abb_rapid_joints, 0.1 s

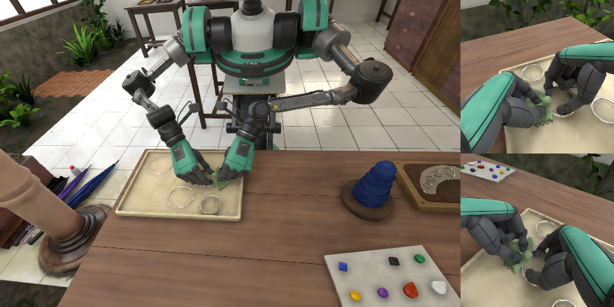R joints 57 54 -48 108 69 -53 38, 558 -116 21, -11 47 -87, 97 22 0, 13, tips 16 27 124, 16 66 125, 7 43 74, -10 40 66, -21 39 59. L joints 86 29 -86 104 40 -56 95, 552 -79 20, 0 -50 -87, -100 1 0, 0, tips 15 -43 123, 16 -59 125, 7 -45 62, -10 -43 56, -22 -42 50. Torso joints 162. Base. Camera 951 39 515, -70 -14 -70, -11 99 -9
T_ROB_R: MoveAbsJ [56.8,53.9,-48.3,107.9,69.0,-52.9,38.5], vmax, fine, tool0;
T_ROB_R: g_MoveTo 13.1;
T_ROB_R: Set_thumb [15.9,26.8,124.3];
T_ROB_R: Set_index [15.6,66.4,124.7];
T_ROB_R: Set_middle [6.7,43.4,73.8];
T_ROB_R: Set_ring [-9.6,40.5,66.3];
T_ROB_R: Set_little [-20.9,39.3,59.3];
T_ROB_L: MoveAbsJ [86.5,29.5,-86.2,104.5,40.3,-56.5,95.3], vmax, fine, tool0;
T_ROB_L: g_MoveTo 0.0;
T_ROB_L: Set_thumb [15.4,-43.3,123.4];
T_ROB_L: Set_index [16.3,-59.2,125.0];
T_ROB_L: Set_middle [6.7,-44.8,62.4];
T_ROB_L: Set_ring [-10.3,-43.2,56.0];
T_ROB_L: Set_little [-22.0,-41.9,50.5];
Set_torso [162.3];
Set_base [0.0,0.0,0.0];

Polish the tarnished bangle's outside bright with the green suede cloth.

T_ROB_R: MoveAbsJ [56.6,53.8,-48.4,107.8,68.7,-52.8,38.7], vmax, fine, tool0;
T_ROB_R: g_MoveTo 25.7;
T_ROB_R: Set_thumb [15.9,18.0,125.2];
T_ROB_R: Set_index [14.7,74.4,126.7];
T_ROB_R: Set_middle [6.6,43.4,73.4];
T_ROB_R: Set_ring [-9.6,40.5,66.4];
T_ROB_R: Set_little [-21.1,39.3,58.8];
T_ROB_L: MoveAbsJ [83.9,24.2,-86.5,109.9,28.3,-73.7,115.2], vmax, fine, tool0;
T_ROB_L: Set_thumb [16.4,-53.3,119.6];
T_ROB_L: Set_index [17.0,-50.2,121.7];
T_ROB_L: Set_middle [6.6,-44.9,62.4];
T_ROB_L: Set_ring [-10.8,-42.6,55.7];
T_ROB_L: Set_little [-21.6,-41.9,50.5];
Set_base [-0.1,0.0,0.0];
